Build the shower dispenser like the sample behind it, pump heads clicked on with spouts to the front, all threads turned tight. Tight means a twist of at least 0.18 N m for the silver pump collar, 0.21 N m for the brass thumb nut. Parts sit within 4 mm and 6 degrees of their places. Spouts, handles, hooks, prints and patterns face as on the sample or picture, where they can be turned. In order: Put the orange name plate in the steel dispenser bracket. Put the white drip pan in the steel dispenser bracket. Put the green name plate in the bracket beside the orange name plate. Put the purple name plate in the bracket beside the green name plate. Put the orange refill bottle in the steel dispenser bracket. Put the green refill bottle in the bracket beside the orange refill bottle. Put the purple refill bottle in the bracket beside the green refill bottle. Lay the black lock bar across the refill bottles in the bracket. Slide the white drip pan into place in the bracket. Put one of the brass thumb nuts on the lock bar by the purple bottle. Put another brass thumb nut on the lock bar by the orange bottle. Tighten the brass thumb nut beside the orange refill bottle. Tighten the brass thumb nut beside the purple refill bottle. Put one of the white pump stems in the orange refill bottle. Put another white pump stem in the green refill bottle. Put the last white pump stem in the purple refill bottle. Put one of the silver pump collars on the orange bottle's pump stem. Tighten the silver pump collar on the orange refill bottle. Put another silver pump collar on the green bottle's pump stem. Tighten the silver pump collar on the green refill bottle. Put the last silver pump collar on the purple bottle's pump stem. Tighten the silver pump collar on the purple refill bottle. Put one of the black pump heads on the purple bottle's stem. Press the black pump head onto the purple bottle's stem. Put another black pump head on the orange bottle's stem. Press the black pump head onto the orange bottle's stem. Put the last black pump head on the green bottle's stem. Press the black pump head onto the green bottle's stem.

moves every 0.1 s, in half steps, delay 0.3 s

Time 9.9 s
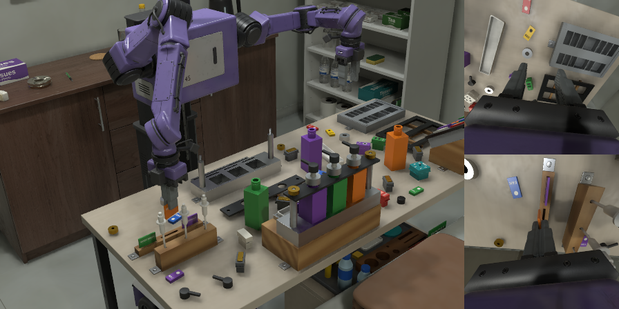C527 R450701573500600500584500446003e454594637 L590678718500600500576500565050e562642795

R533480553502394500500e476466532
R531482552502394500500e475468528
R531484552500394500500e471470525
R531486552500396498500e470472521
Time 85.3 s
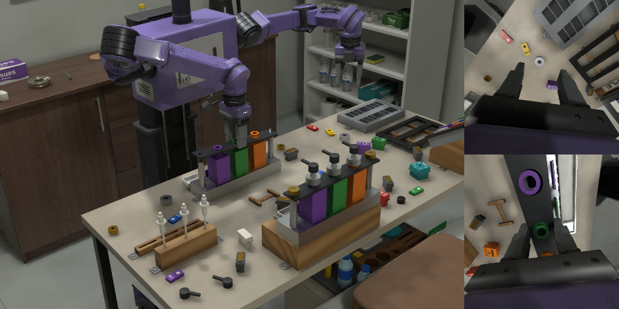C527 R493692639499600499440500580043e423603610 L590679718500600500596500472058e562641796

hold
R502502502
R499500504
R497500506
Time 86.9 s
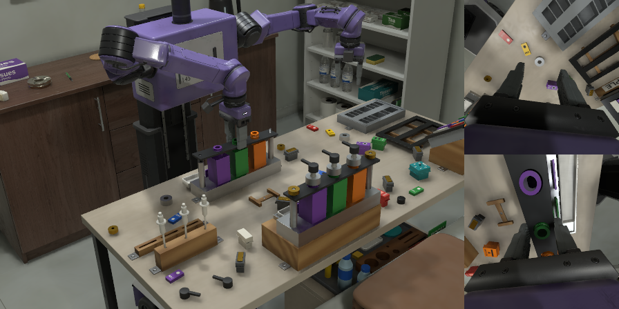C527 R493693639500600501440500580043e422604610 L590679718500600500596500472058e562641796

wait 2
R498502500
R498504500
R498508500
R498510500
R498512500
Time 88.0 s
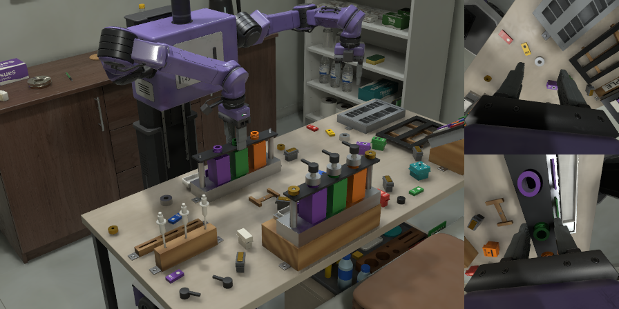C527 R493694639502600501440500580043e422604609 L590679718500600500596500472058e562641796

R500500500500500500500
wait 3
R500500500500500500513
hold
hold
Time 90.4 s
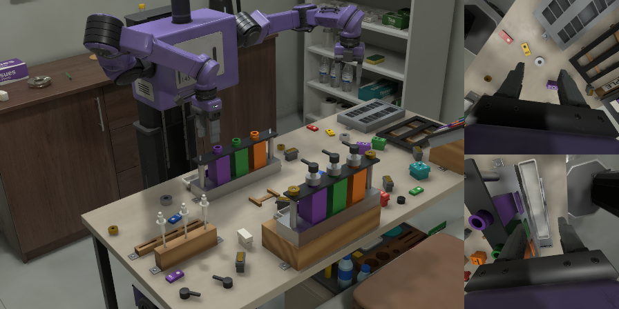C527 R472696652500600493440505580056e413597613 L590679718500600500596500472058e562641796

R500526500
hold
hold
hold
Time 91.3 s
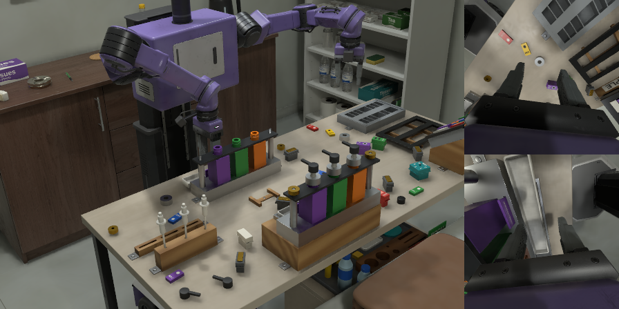C527 R472710652500600493440505580055e423604610 L590679718500600500596500472058e562641796

R500512500
R500526500
R500538500
R498544500
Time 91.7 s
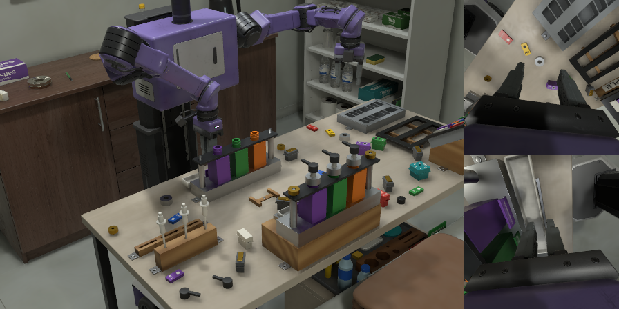C527 R472710652500600493440505580020e423604610 L590679718500600500596500472058e562641796

R500542498
R500540498e519530493
R500528500
R500516500
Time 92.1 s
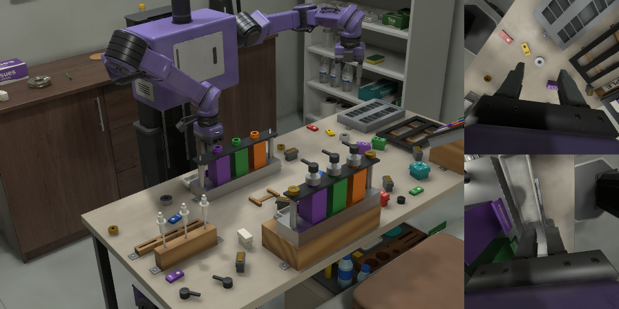C527 R472716652499600494440505580020e427607609 L590679718500600500596500472058e562641796

hold
hold
hold
R500498500500500500480
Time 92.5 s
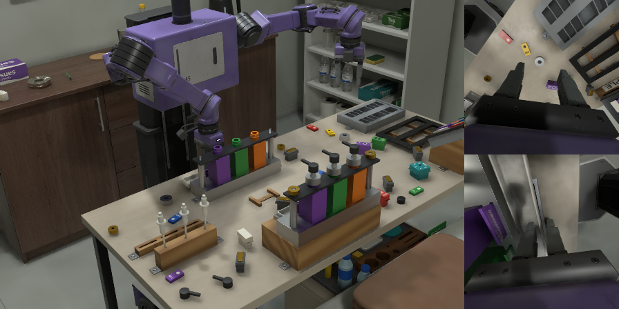C527 R472721652499600494440505580020e430611608 L590679718500600500596500472058e562641796

hold
hold
hold
hold
hold
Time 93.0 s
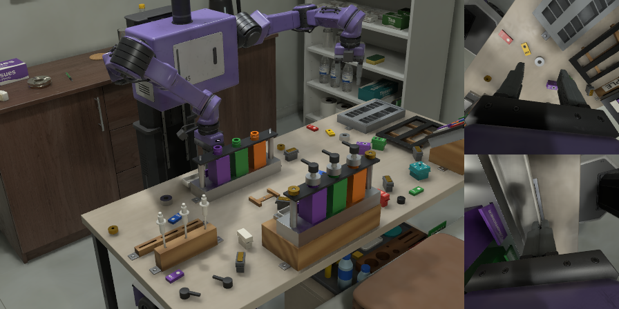C527 R472721652499600493440505580002e430611608 L590679718500600500596500472058e562641796

R502498502
R505496505
R512494510
R520494516
R525496519
R527500521
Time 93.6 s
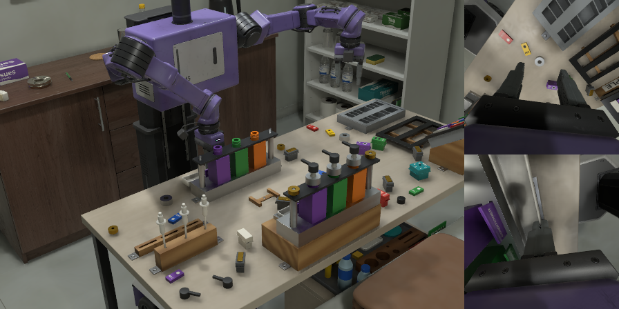C527 R472721652499600494440505580002e430611608 L590679718500600500596500472058e562641796

R529500521
R527502521e531508510
R523500518e523506506
hold
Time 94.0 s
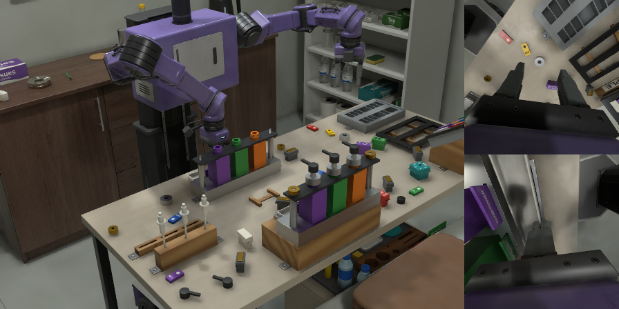C527 R477721656499600493440505580002e435611611 L590679718500600500596500472058e562641796

hold
hold
hold
R500500500
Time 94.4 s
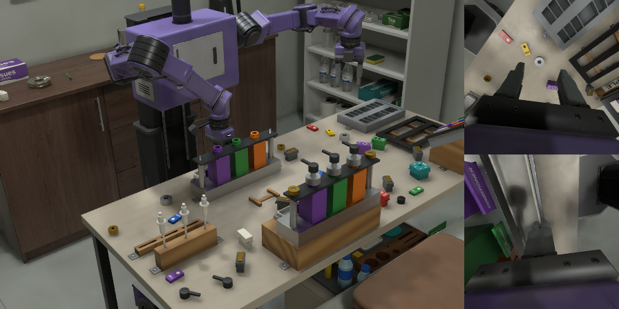C527 R480721658499600493440505580002e440612612 L590679718500600500596500472058e562641796

R500502500500500498500
R500504500503500494500
R500506500
R498506500505500495500
R498506500
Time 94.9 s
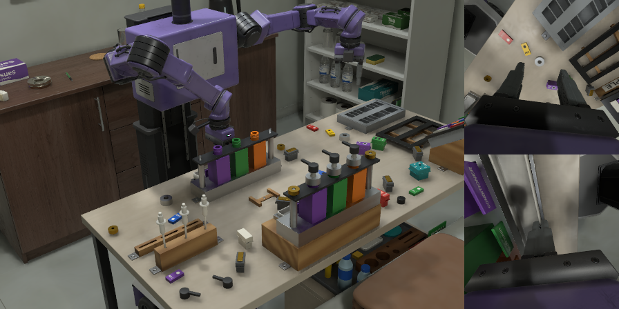C527 R480721658500600494440505580002e440612612 L590679718500600500596500472058e562641796

R498506500
R500506500
hold
R500502500
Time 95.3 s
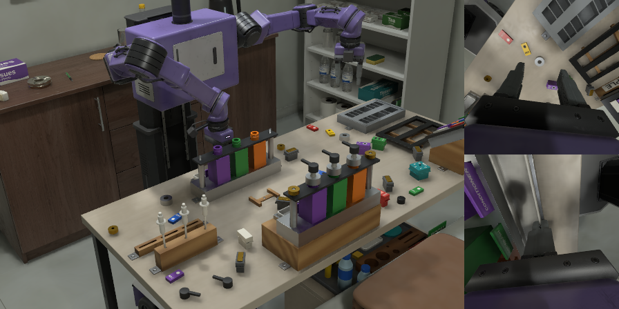C527 R480722658503600496440505580002e438613611 L590679718500600500596500472058e562641796

hold
hold
R500502500500500500524
hold
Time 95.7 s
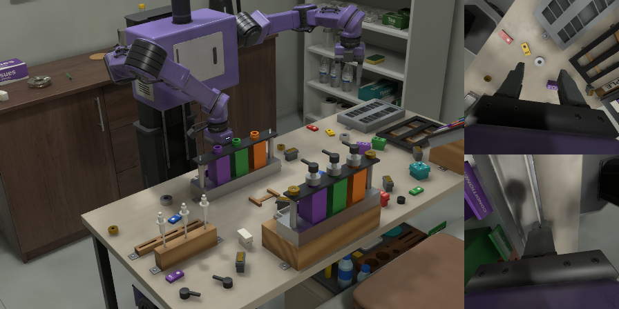C527 R480723658503600496440505580002e438614610 L590679718500600500596500472058e562641796

hold
hold
R500490500
R500470500
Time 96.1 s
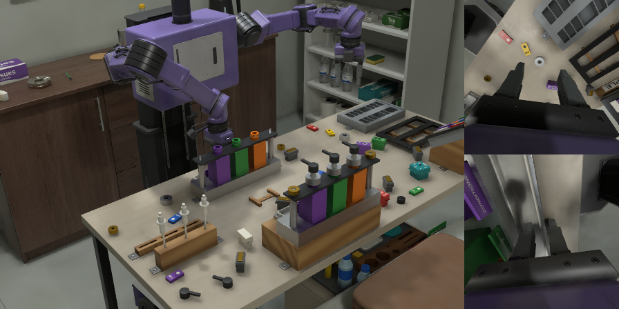C527 R480723658503600496440505580026e438614610 L590679718500600500596500472058e562641796

R498442498e469464503
R495410493500498500500e443448502
R491386482500496500500e416440501
R484370465500492502500e386444500
R474368442500488502500e362460498
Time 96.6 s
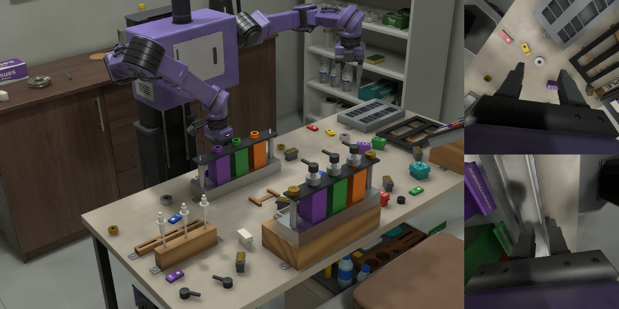C527 R480718658503600496440505580026e436611611 L590679718500600500596500472058e562641796

R460382418500482502500e340488496
R447404399502476502500e332518494
R434434383502472502500e334550499
R425460375502470502500e343574504
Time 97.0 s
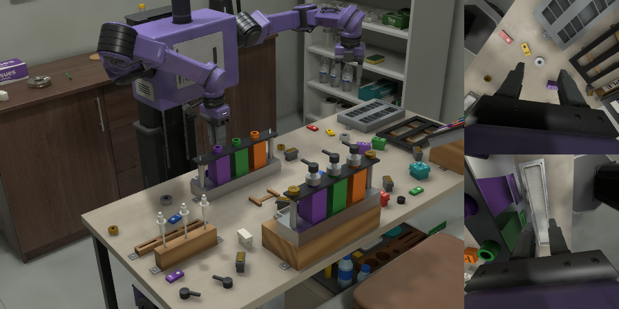C527 R478697653503600496437505577026e418601611 L590679719500600500596500472058e562641796

R415484371501468504500e354594512
R409504374499468504500
R402520379499468504500
R397532384499468504500
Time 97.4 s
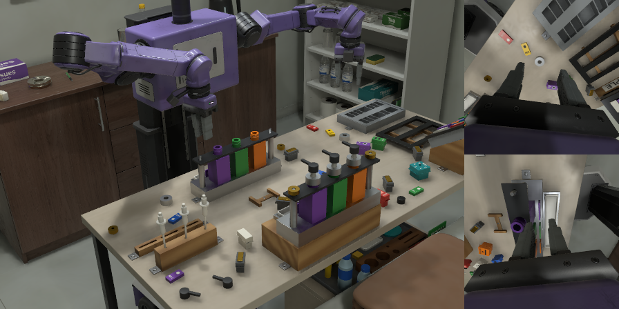C527 R468683634504600498426504567026e388608610 L590679718500600500596500472058e562641796

R394542390499468504500
R391552395499470504500
R387558403499470504500
R384564408499470506500
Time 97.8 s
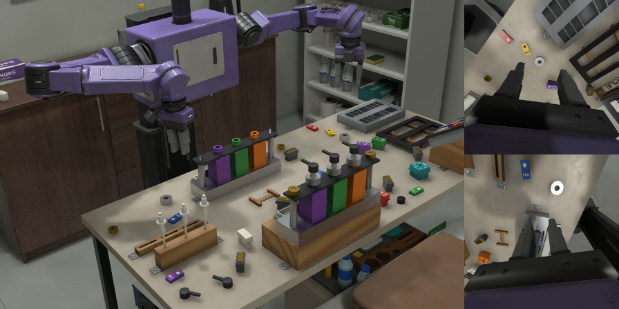C527 R452685613503600499414503551026e366628616 L590679718500600500596500472058e562641796

R383570416499470506500
R382574422499472506500
R387578429499474504500
R397576441499478504500
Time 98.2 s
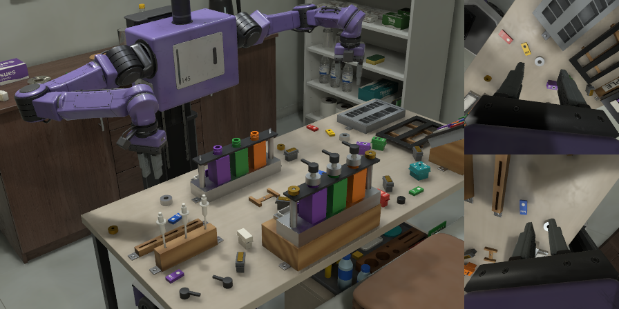C527 R433694595503600500406502534026e354649627 L590679718500600500596500472058e562641796

R422568458499484504500
R448550474499490504500
R472530487498494502500
hold
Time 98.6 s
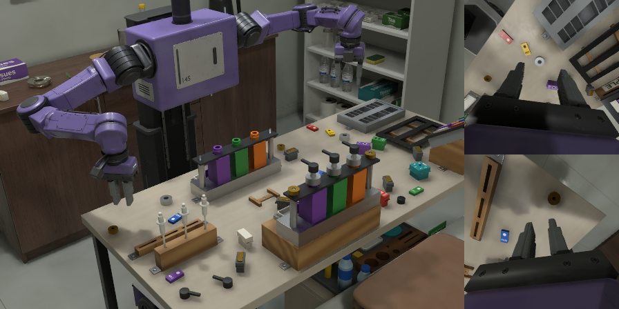C527 R414707583501600501402501519026e350661637 L590679718500600500596500472058e562641796

hold
hold
R500500500500500502524
hold
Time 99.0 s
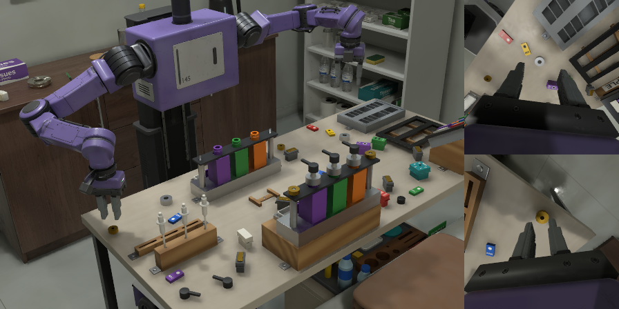C527 R407713579500600500401500514026e350665641 L590679718500600500596500472058e562641796

hold
hold
hold
R498518500
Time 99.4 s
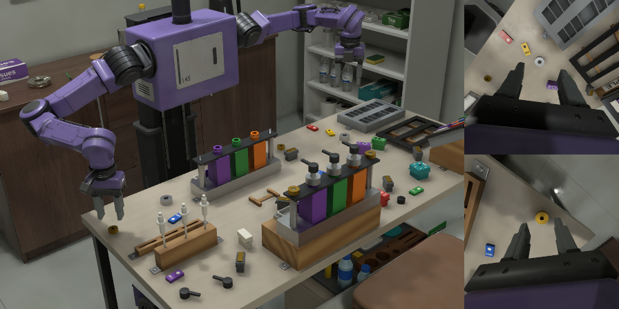C527 R407713579500600500401500514050e350665640 L590679718500600500596500472058e562641796

R498542500
R498560500
R500562500e506522509
R500546500
R500524500
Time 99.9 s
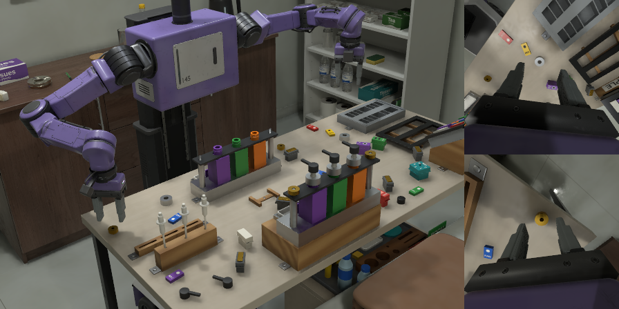C527 R407716579499600500401499514050e350666641 L590679718500600500596500472058e562641796

hold
hold
R500498500500500500460
R500500500500500500460
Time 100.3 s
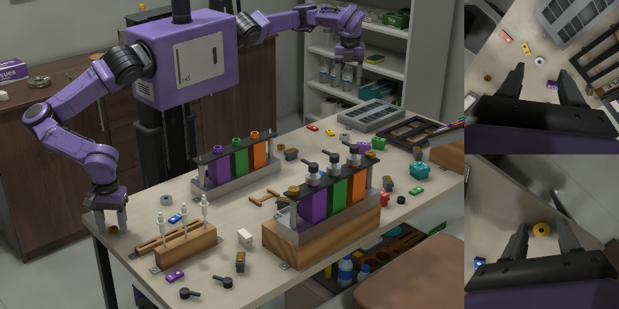C527 R407725579499600500401499514050e351668642 L590679718500600500596500472058e562641796

R500500500500500500460
R500500500500500500490
R500500500500500500490
R500500500500500500490
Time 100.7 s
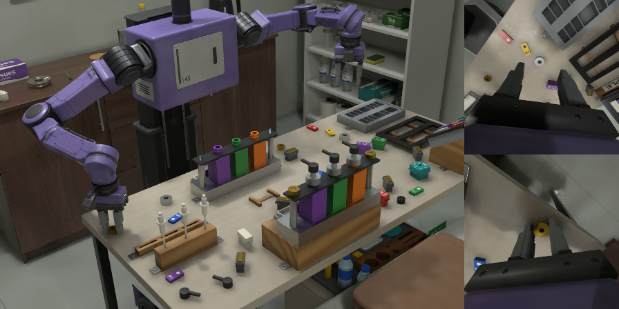C527 R407725579500600500401500514026e351668642 L590679718500600500596500472058e562641796

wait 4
R500476500 L484498487500496500492
R504448503500496498500 L467498470500492500500
R518410511500484498500e494472487 L437512446500486500500
R536392525502466500500e496464477 L415532432500482500500
R558386539502446502500 L394550424500478500500e525440454
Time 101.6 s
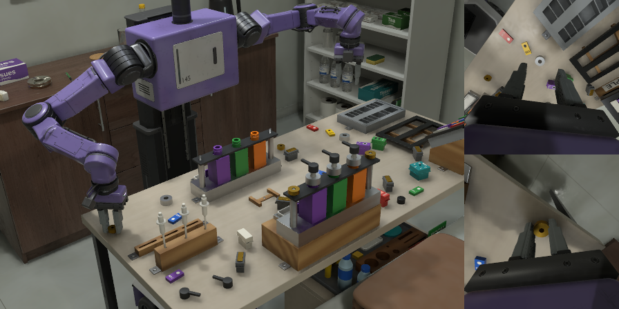C527 R407723579500600500401500514026e351668642 L589679717500600500596500473050e562640796

R574394550502432502500 L383562424500476500500e527436442
R587408558502420500500 L376568431498474502500e525434429
R594420564500414498500 L372572441498474502500e523432417
R598430566500408498500 L371576451498474502500e521440404
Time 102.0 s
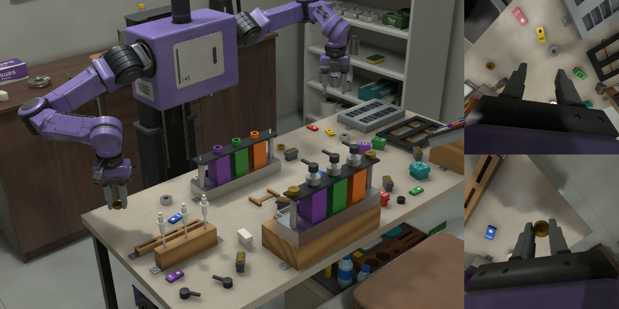C527 R414705584500600500400500492026e350662639 L574684706501600501599499484050e565631790

R601438569502406498500 L369580458498476502500e520452390
R603444569502404500500 L374582467498478502500e517468383
R605450572502404500500 L382580477498480502500
R607456572500402498500 L407570485498484502500
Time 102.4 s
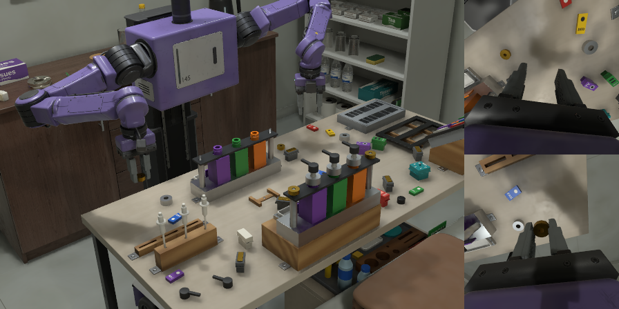C527 R430691595500600499418499443026e353652629 L552697695501600501600499499050e570619776

R607464574502402498500 L436556493498490502500
R605472572502404498500e596392460 L466534498
R600482569502410498500 L486516500498498502500
R581496557503426496500
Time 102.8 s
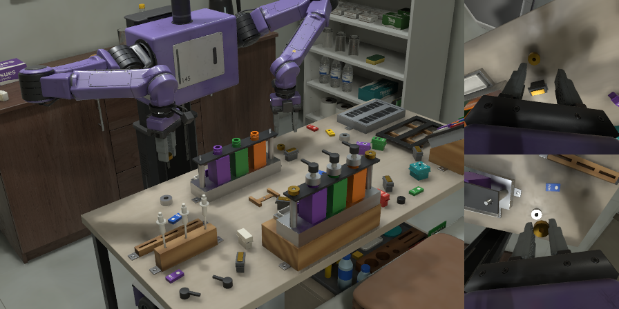C527 R448682607499600499462499407026e363630617 L533710691501600501599499511050e572613754

R558508541501446496500
R533510522500470498500
hold
hold
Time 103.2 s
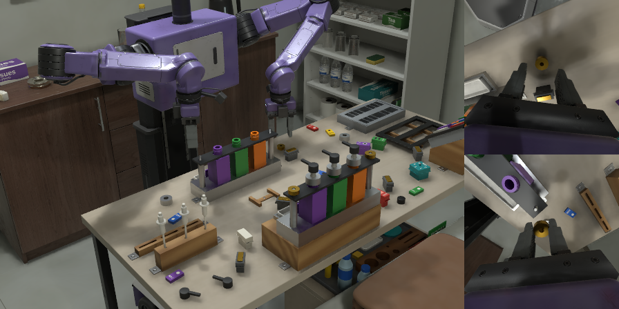C527 R464680618499600500512500401026e380613611 L530713691500600500599500512050e572614749

hold
R500520500
R500540498
R500546498
R500538498
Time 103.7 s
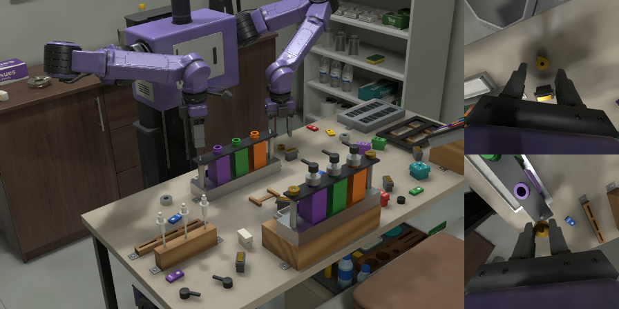C527 R467681620500600500521500402026e385611610 L530713691500600500599500512050e572614749

R500526500
R500518502
R500510502
hold
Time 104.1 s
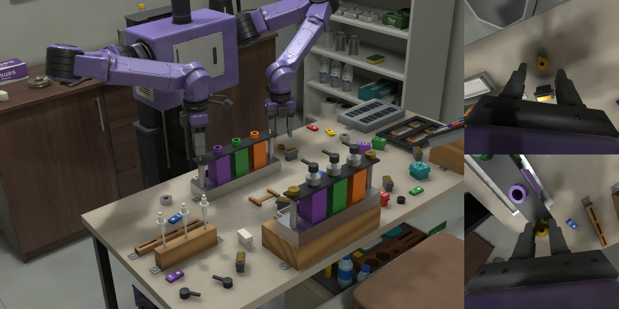C527 R467688619499600500521500402026e386613609 L530713691500600500599500512050e572614749

hold
hold
L502494500500484500500
L502490500500468500500
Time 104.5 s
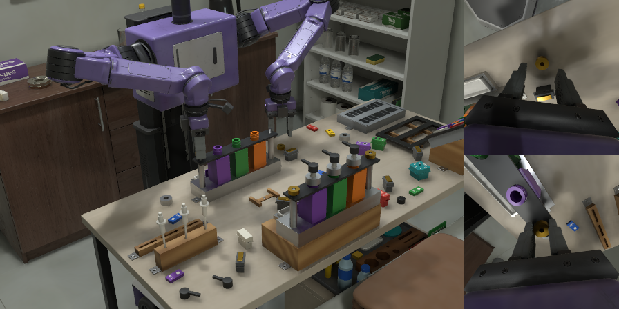C527 R467690619500600500521500402026e387614608 L530713691500600500599500512050e572614749

L502494500500458500500
L500504500500462500500e500496498
L500508500500474500500
hold
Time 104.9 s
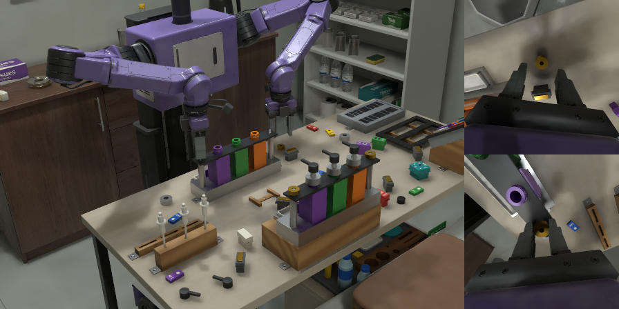C527 R467690619500600500521500402026e387614608 L530712691500600500597500523050e572613749

hold
hold
L500524502
L499546504
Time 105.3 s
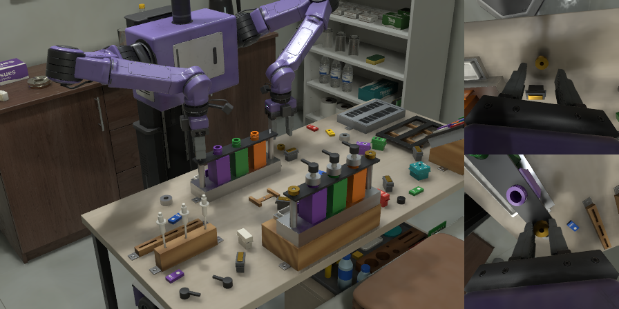C527 R467690619500600500521500402026e387614608 L530713691500600500593500537050e571613749

L499564504
L500562502e509536473
L498542502
hold
L500504500
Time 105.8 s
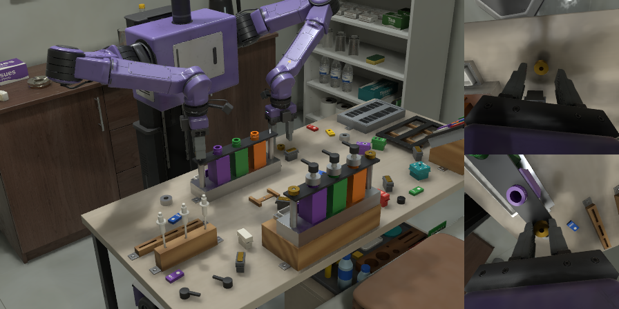C527 R467690619500600500521500402026e387614608 L530720692500600500593500537050e572616745

L500500500
hold
L500500500500500500460
L500500500500500500460
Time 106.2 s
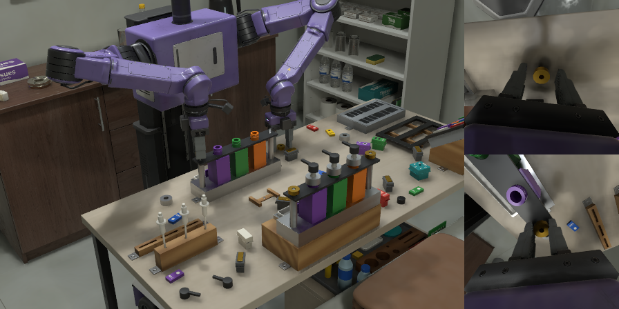C527 R467690619500600500521500402026e387614608 L530725692500600500593500537050e573619743

L500500500500500500461
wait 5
L500476500
L498452498500496500500
L496416487500486500500
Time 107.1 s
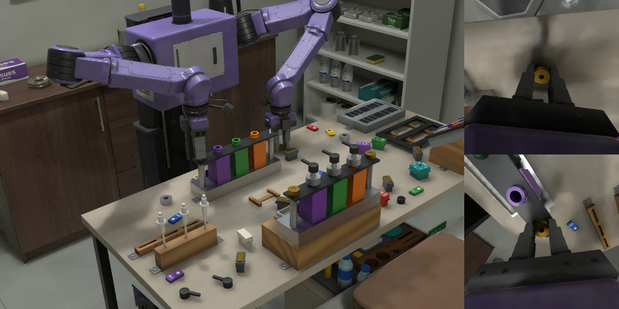C527 R467690619500600500521500402026e387614608 L530725692500600500593500537027e573619743

L492396474500470500500e480442519
L485384457500452500500e473434503
L482386444500436500500e466430486
L477394433500424500500e457426468
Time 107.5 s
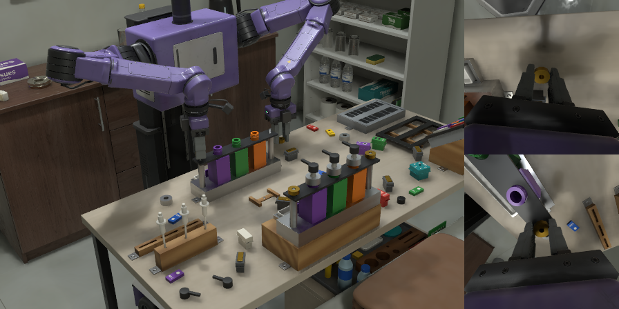C527 R467690620500600500521500402026e387614608 L530716690500600500591500542027e572615746

L477400425500416502500e449426458
L474410418500410502500e442430449
L472420416500406502500e437434446
L472434418500406500500e435444444
